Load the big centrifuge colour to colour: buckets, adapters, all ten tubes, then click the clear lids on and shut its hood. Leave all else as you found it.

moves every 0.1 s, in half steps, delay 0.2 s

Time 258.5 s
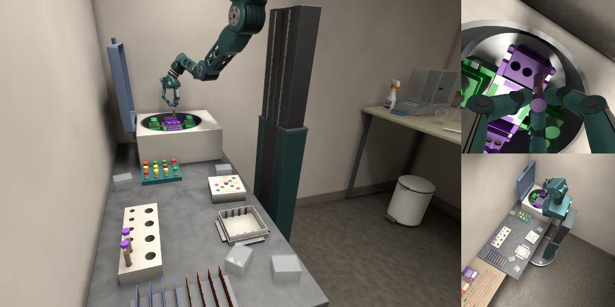C525 R415589602500600501595500531015t500484652i514508652m486508652e470535553

R500538500
R500530500
R500522500
R500514500
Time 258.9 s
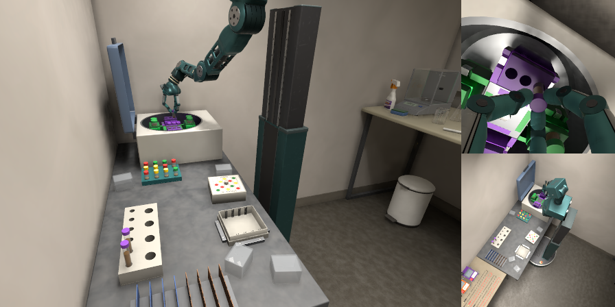C525 R415599602500600500595500532015t500484652i514508652m486508652e470536553

R500508500
hold
hold
Rt500505498i492495496m508495496
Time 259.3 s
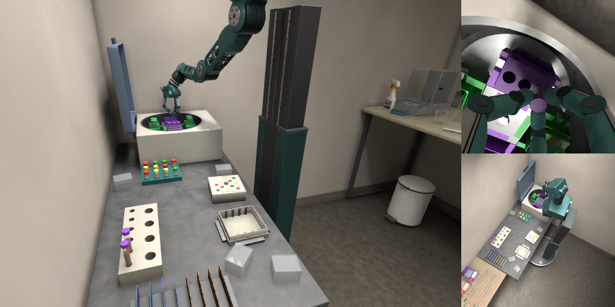C525 R415600602500600501595500532015t500485652i514508652m486508652e470535553

Rt500502500i497498499m503498499
Rt500499500i501500500m499500500
Rt500499500i501501500
Rt500498500i501501500m499501500
Rt500498500i502501500m498501500
Rt500496500i504502500m496502500
Rt500496500
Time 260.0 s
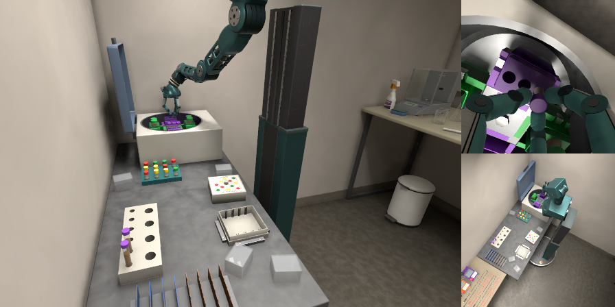C525 R415601602500600501595500532019t500482652i516509653m484509652e470535553

hold
hold
R500498500t500499500
R500488500
